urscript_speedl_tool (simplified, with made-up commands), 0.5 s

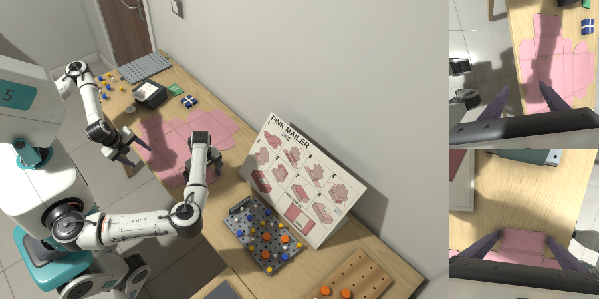R -81 1111 706, 0 100 0, -77 0 -63, 128. L -346 1073 803, 32 91 27, 70 -42 58, 81. Base. Camera 1125, 0 79 62, 100 0 0

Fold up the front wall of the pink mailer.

right: speedl(in_tool([0.001, 0.032, 0.004, 0.00, 0.00, 0.00]), a=5)
right: rq_move(20)
left: speedl(in_tool([0.000, 0.000, 0.001, 0.00, 0.00, 0.00]), a=5)
left: rq_move(94)
set_base([0.000, 0.000, 0.000])
